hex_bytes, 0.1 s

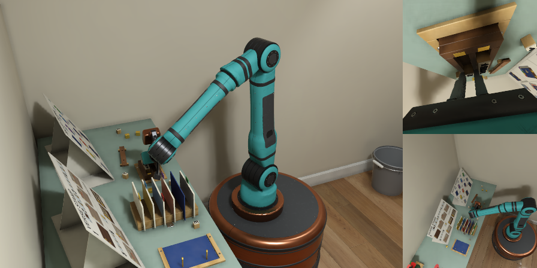R -212 913 1360, -29 65 70, -93 -1 -37, 19. Camera 960, 0 50 86, 100 1 0

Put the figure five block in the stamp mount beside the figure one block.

803800806800800800FFE
